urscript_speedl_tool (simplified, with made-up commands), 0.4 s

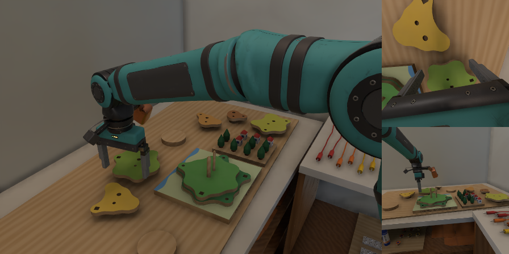R -173 487 661, 0 100 0, -93 0 37, 110. Camera 503, 0 49 87, 100 1 0

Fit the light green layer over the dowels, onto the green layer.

speedl(in_tool([-0.002, -0.002, 0.017, 0.00, 0.00, 0.00]), a=5)
rq_move(0)
